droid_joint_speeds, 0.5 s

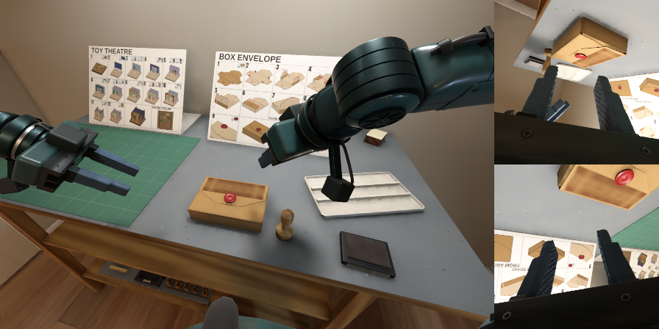R joints 129 46 -104 134 83 -66 71, 409 -96 155, 58 23 -78, -37 93 0, 44. L joints 102 73 -92 114 135 -64 -54, 397 179 137, 2 -76 -65, 100 2 1, 40. Torso joints 252. Base. Head -6 38. Camera 115 -9 373, 78 -8 -62, -10 -99 0

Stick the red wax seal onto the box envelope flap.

done
